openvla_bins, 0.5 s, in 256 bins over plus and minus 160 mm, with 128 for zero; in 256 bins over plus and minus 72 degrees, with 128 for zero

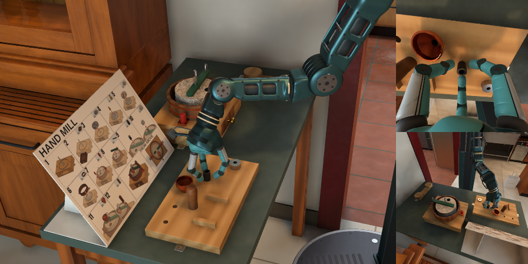R 25 112 1475, 6 82 56, 71 -43 55, 34, tips 0 -25 152, 22 13 153, -22 13 152. Base. Camera 1785, -6 -82 -57

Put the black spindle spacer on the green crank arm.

127 129 129 128 128 128 45 128 132 128 124 126 128 131 126 128 128 128 128
